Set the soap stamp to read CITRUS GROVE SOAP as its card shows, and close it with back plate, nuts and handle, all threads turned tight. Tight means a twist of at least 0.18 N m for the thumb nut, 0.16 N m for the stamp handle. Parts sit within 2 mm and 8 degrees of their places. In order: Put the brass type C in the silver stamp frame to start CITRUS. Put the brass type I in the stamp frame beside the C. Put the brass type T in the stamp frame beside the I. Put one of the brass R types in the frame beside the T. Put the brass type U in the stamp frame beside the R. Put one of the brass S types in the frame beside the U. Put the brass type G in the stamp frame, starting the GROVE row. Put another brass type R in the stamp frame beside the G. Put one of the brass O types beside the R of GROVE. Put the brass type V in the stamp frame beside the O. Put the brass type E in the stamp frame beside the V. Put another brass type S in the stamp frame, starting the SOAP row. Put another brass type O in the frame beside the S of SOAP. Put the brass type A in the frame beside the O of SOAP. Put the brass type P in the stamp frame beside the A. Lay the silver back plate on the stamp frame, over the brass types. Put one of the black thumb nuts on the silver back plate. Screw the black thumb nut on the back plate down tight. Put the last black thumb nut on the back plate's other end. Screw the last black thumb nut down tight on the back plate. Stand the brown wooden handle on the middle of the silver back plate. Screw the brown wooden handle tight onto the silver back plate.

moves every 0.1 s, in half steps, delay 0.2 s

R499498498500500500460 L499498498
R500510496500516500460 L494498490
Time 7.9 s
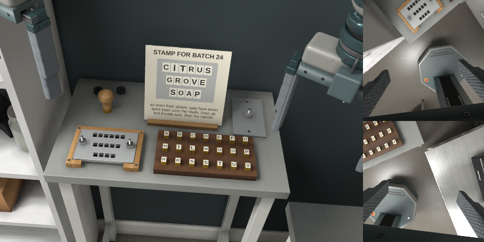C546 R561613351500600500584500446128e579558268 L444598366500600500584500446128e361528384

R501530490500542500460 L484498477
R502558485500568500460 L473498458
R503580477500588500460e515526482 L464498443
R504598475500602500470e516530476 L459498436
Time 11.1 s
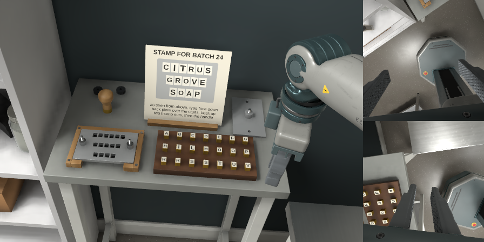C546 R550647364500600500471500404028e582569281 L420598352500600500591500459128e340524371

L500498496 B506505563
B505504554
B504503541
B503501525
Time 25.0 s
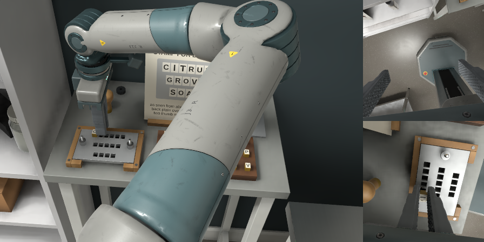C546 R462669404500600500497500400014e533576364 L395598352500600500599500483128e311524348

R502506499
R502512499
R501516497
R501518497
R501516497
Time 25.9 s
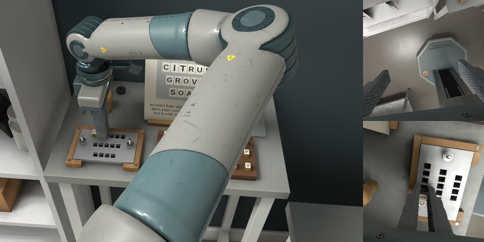C546 R462673404500600500497500400014e533579365 L395598352500600500599500483128e311524348

R501498497500500500510
R501498497500500500505
hold
hold
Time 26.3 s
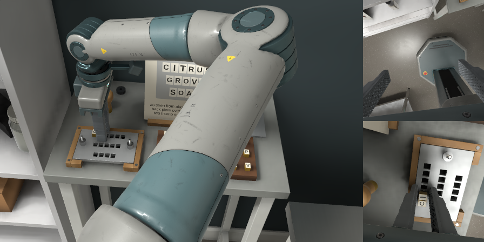C546 R462673404500600500497500400024e533579365 L395598352500600500599500483128e311524348

R502494499
R502476499
R502456499e501476495
R509446495e507466489
R523446491
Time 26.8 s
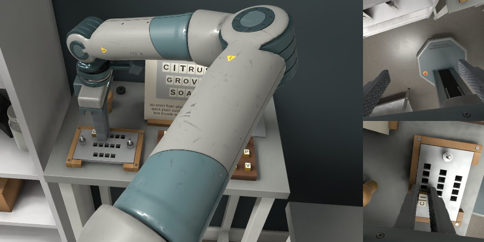C546 R462673404500600500497500400019e533578364 L395598352500600500599500483128e311524348

R548454483
R576464478
R598476472
R612488469
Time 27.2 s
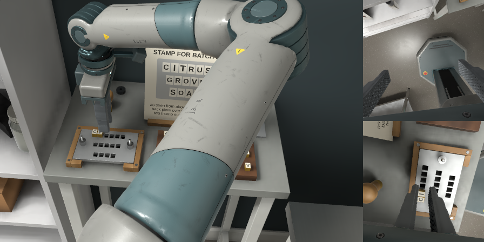C546 R467663402500600500497501400019e539572359 L395598352500600500599500483128e311524348

R618496464e588502429
R618498464
R618498464
R618498464
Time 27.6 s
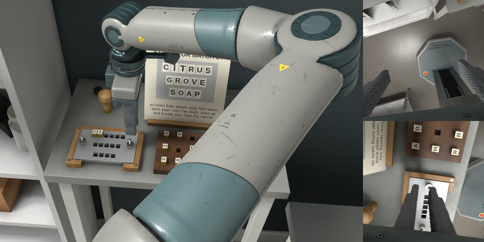C546 R486661397500600501497501400019e555572347 L395598352500600500599500483128e311524348

R620498466
R620498466e568512418
R618500464e562512417
R617502466e556514418
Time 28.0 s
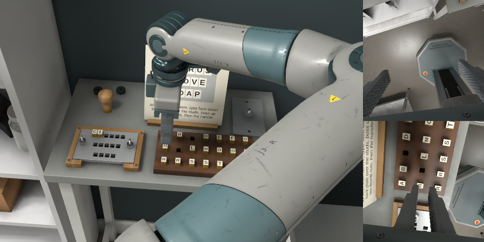C546 R503661393499600501497501400019e565574337 L395598352500600500599500483128e311524348

R609508468e548520425
R598516472
R571526479
R546536484
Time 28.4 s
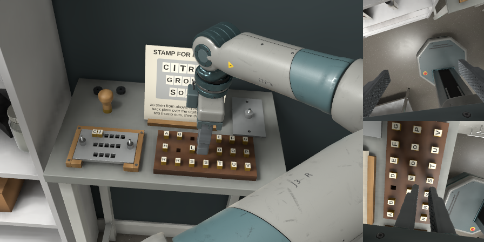C546 R523662387499600500497500400019e575576322 L395598352500600500599500483128e311524348

R523540491
R510540497
R501534497
R499528498
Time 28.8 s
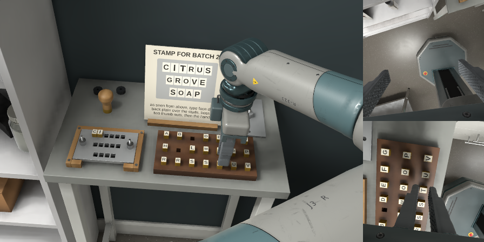C546 R533667384499600500497500400019e580580315 L395598352500600500599500483128e311524348

hold
R499506498
hold
hold
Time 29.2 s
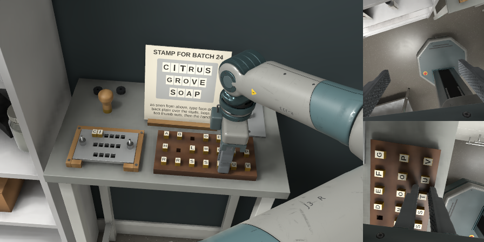C546 R534673384500600500497500400019e580583316 L395598352500600500599500483128e311524348

hold
R497498499500500500489
hold
hold
hold
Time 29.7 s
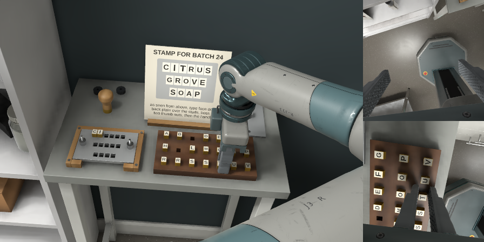C546 R534673384500600500497500400014e580583316 L395598352500600500599500483128e311524348

R499488498
R499468498
R493450500
R484440500e491470508
R462444506
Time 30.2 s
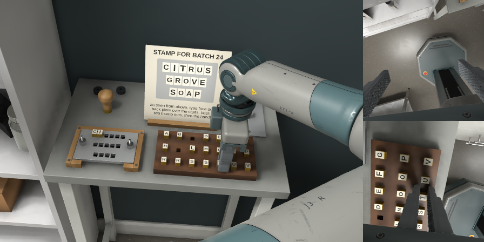C546 R534672384500600500497500400014e580582316 L395598352500600500599500483128e311524348

R433452517
R403466525
R382480533e440472591
R372490534
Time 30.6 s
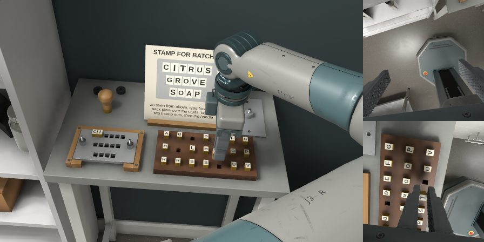C546 R529663386500600500497500400014e578577318 L395598352500600500599500483128e311524348

R369496534
R366496533
R366498533e413488596
R367498535e406488593
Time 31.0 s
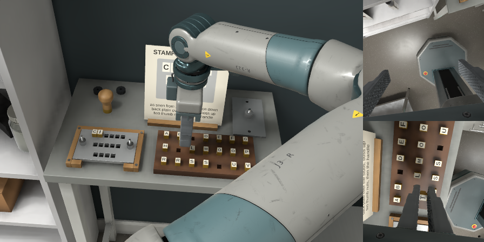C546 R508660392500600500497500400014e567573334 L395598352500600500599500483128e311524349

R368498536e403490588
R373502533e404498581
R383508530e407504571
R402518523
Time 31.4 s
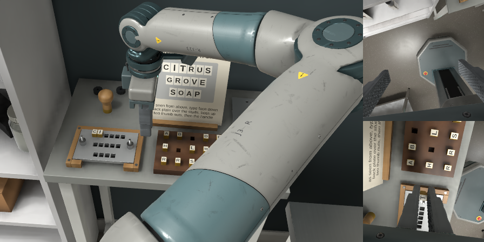C546 R486660398500600500497500400014e552571349 L395598352500600500599500483128e311524348

R429528517
R457536509
R480538502
R495530499
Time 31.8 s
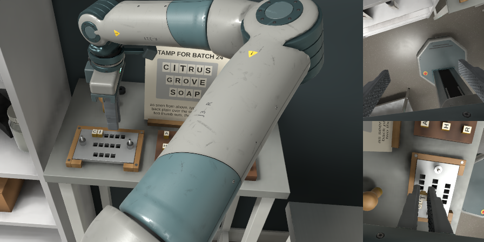C546 R467664403500600500497500400014e537573361 L395598352500600500599500483128e311524348

R502516499
hold
hold
hold
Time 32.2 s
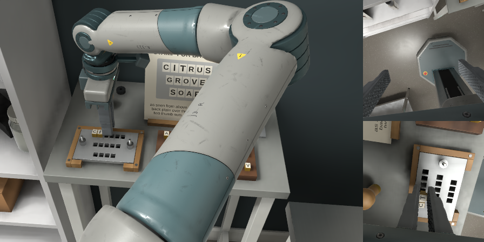C546 R466669403500600500497500400014e536575362 L395598352500600500599500483128e311524348

R499502498
R499508498
R499514498
R500516500
R500518500
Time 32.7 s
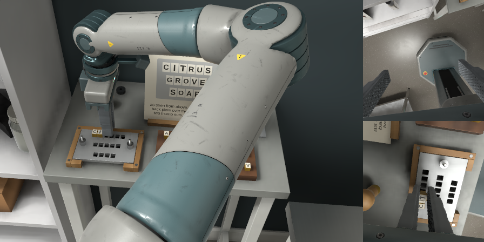C546 R466669403500600500497500400014e536576362 L395598352500600500599500483128e311524348

R499516498
R501512497
hold
hold
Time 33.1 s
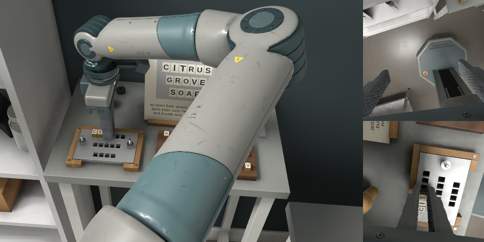C546 R466673404500600500497500400014e536578363 L395598352500600500599500483128e311524348

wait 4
R501500497
hold
hold
R501500497500500500510
R501500497500500500505
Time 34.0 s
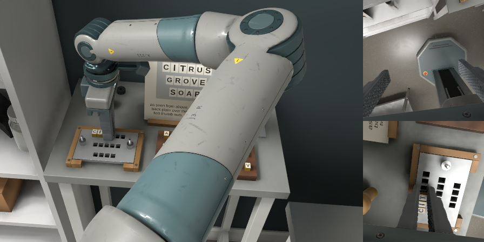C546 R466673404500600500497500400014e536578363 L395598352500600500599500483128e311524348

hold
hold
R501486497
R501466497
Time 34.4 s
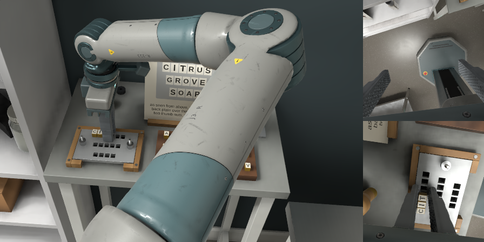C546 R466674404500600500497500400019e536578363 L395598352500600500599500483128e311524348

R504450495
R512444493
R529450483e525466476
R553458471
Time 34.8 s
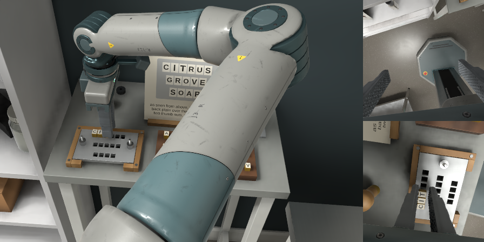C546 R466668403500600500497500400019e536576362 L395598352500600500599500483128e311524348

R576470460
R594482451
R603492446
R603498443
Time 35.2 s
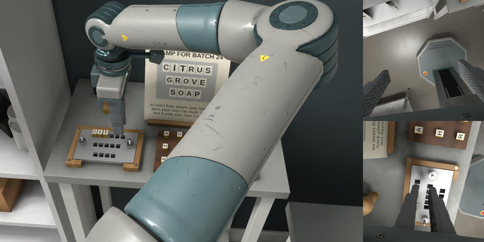C546 R475662399500600501497500400019e543571356 L395598352500600500599500483128e311524348

R600504445e576510429
R591512450e569510431
R573522459
R553532471
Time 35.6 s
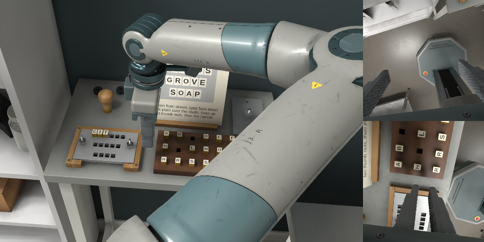C546 R492662390499600501497501400019e558572344 L395598352500600500599500483128e311524348

R529538483
R514540492
R504538495
R501532497
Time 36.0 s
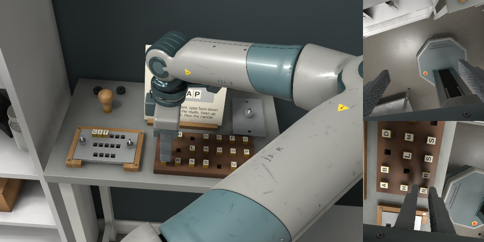C546 R501667385500600500497500400019e566575336 L395598352500600500599500483128e311524348

R499522498
R498512497
hold
R499500498
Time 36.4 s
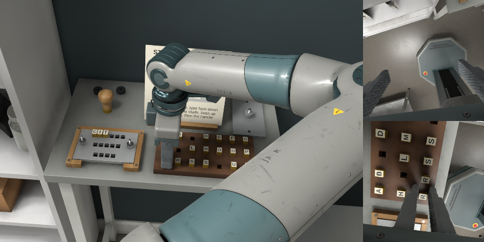C546 R502673385500600500497500400019e566578336 L395598352500600500599500483128e311524348

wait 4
R497498499
hold
hold
hold
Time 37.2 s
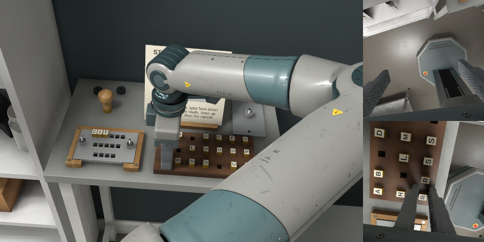C546 R501673385500600500497500400019e566579337 L395598352500600500599500483128e311524348

R499496498500500500488
hold
hold
hold
R499496498
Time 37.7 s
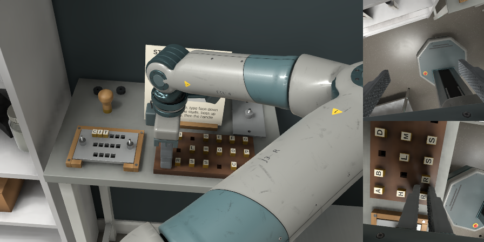C546 R501673385500600500497500400014e566579337 L395598352500600500599500483128e311524348

R499478498
R499460498
R494446501
R485446506e487468505
R464450517
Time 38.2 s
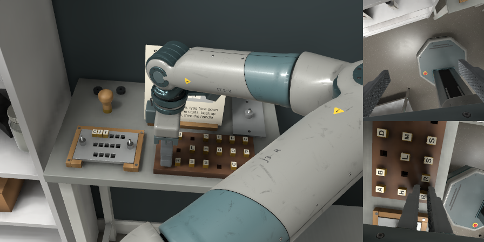C546 R501670385500600500497500400014e566577336 L395598352500600500599500483128e311524348

R443458529
R421472540
R410484549
R404494550e418494577
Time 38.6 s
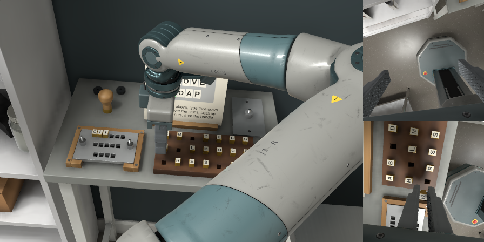C546 R497662388500600500497500400014e562572339 L395598352500600500599500483128e311524348

R402498551e416498573
R409506547e419504567
R420516541e425512558
R441526530
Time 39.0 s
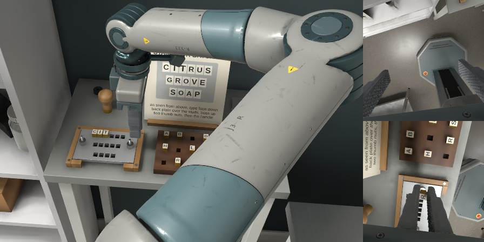C546 R481660397500600500497500400014e549570351 L395598352500600500599500483128e311524348

R461534521
R482536508
R492534502
R500522500
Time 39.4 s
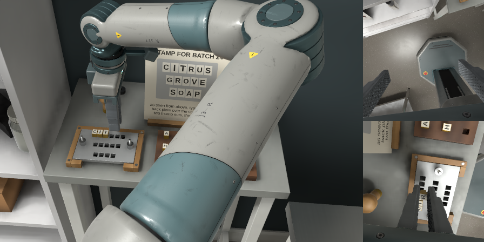C546 R469665403500600500497500400014e538574360 L395598352500600500599500483128e311524348

hold
R501502497
hold
hold
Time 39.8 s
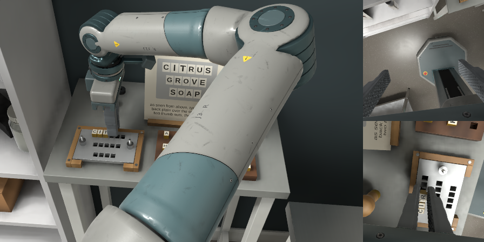C546 R469669404500600500497500400014e538576361 L395598352500600500599500483128e311524348

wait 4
R501502497
R501506497
R501512497
R501516497
R502518499
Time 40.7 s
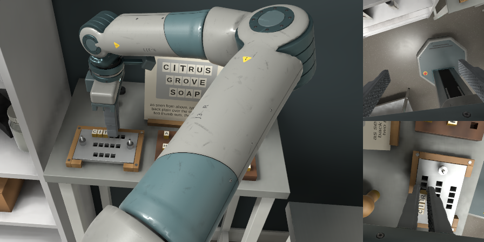C546 R469670403500600500497500400014e538576361 L395598352500600500599500483128e311524348

R501516497
R501512497
hold
hold
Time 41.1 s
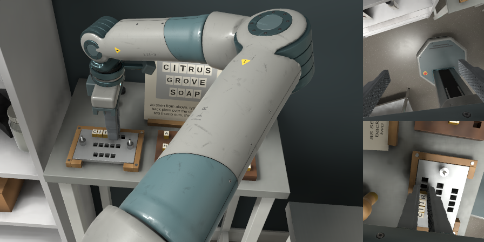C546 R469673403500600500497500400014e538578362 L395598352500600500599500483128e311524348

hold
R501498497500500500510
R501498497500500500505
hold
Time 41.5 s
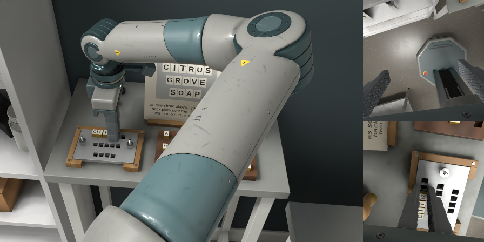C546 R469674403500600500497500400014e538578362 L395598352500600500599500483128e311524348

hold
R499494498
R499476498
R502456499
R510446497
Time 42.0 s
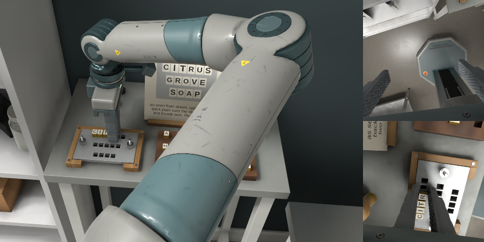C546 R469674403500600500497500400019e538578362 L395598352500600500599500483128e311524348

R524446493e517468481
R551454484
R577464477
R599476471
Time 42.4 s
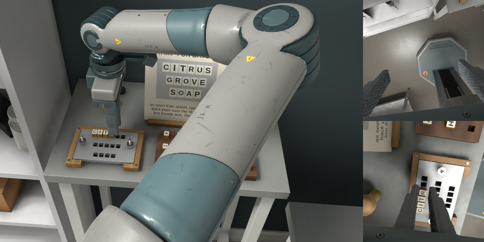C546 R471665403500600500497500400019e541573358 L395598352500600500599500483128e311524348

R613488468
R621494465e583504428
R621498465
R621498465
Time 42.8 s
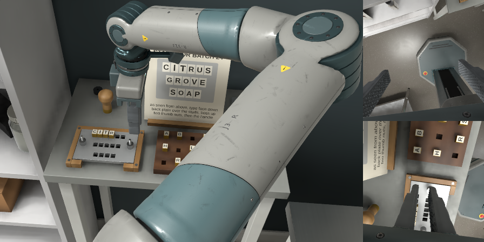C546 R485661399500600500497500400019e551572350 L395598352500600500599500483128e311524348

R621500465
R621498465
R621498465e560516418
R621498465e555512416
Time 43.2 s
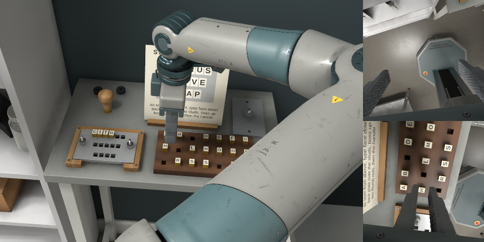C546 R508661393499600500497500400019e569575332 L395598352500600500599500483128e311524349

R620500466e548514420
R612508469
R599516471
R573526478
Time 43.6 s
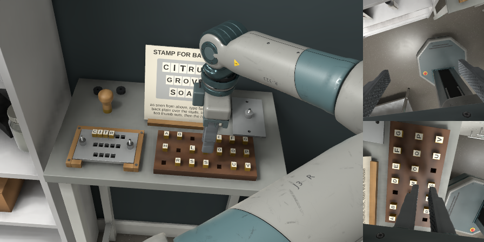C546 R529662387499600500497500400019e578577317 L395598352500600500599500483128e311524349

R549536485
R525540492
R510540497
R501534497
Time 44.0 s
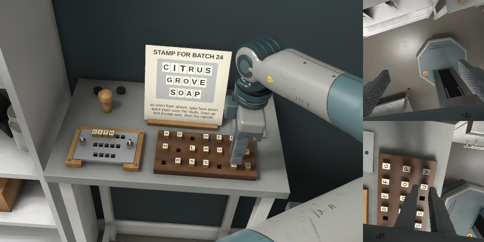C546 R540665384499600500497500400019e581581311 L396598352500600500599500483128e311524349

R496528498
hold
hold
R499500498
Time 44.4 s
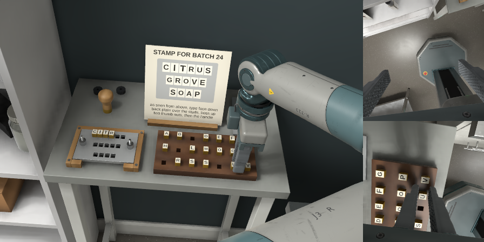C546 R542672384500600500497500400019e582584311 L395598352500600500599500483128e311524349

hold
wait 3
R495498499
hold
hold
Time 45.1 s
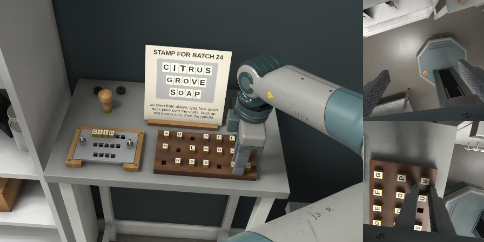C546 R542673384500600500497500400019e582584312 L395598352500600500599500483128e311524349

hold
hold
R499496498500500500489
hold
hold
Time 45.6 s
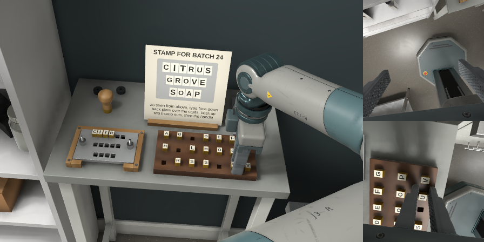C546 R541673384500600500497500400017e582584312 L395598352500600500599500483128e311524349

hold
R499486498
R499468498e497484502
R493450500e495476503
R483440503e492470507
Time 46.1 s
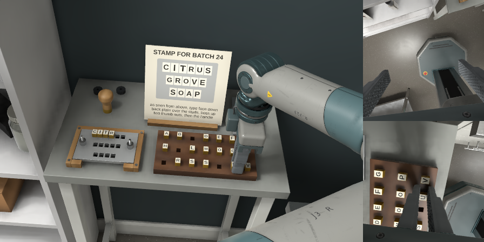C546 R542672384499600500497500400014e582583311 L395598352500600500599500483128e311524349

R458444508
R430452519
R401466526
R381480531
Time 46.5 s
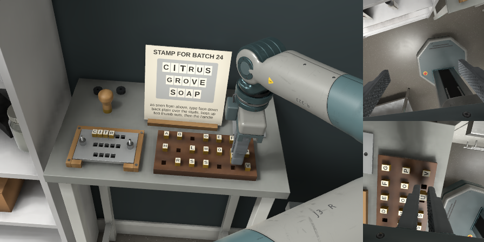C546 R539664385499600500497500400014e581579312 L395598352500600500599500483128e311524349

R369492534e439476597
R364496534e431476599
R364498534e425478598
R364498534
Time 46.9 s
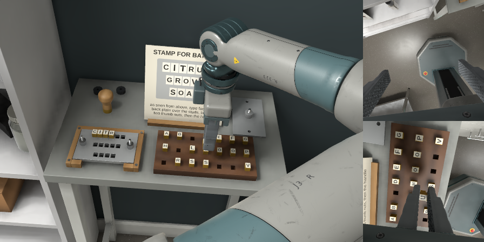C546 R521660390500600500497500400014e573575325 L395598352500600500599500483128e311524349

R364498534
R364498534
R371502533e407494586
R379508532
